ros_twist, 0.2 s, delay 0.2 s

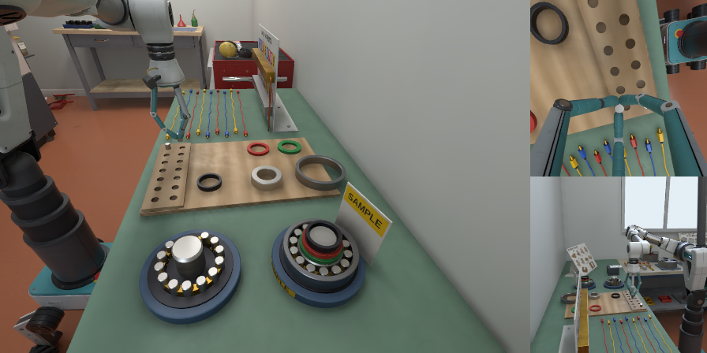R 445 66 937, 0 1 -100, -78 63 0, 10, tips 0 -6 199, 6 4 200, -18 10 201. Base. Camera 657 -576 1270, 5 80 -60, 100 -4 3

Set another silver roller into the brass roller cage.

twist: {linear: {x: 0.072, y: -0.230, z: -0.002}, angular: {x: 0.01, y: 0.00, z: 0.14}}
gripper: {position: 0.000}
thumb: {thumb_x: 0.000, thumb_y: 0.000, thumb_z: 0.000}
index: {index_x: 0.000, index_y: 0.000, index_z: 0.000}
middle: {middle_x: 0.000, middle_y: 0.000, middle_z: 0.000}
cmd_vel: {linear: {x: 0.000, y: 0.000}, angular: {z: 0.00}}
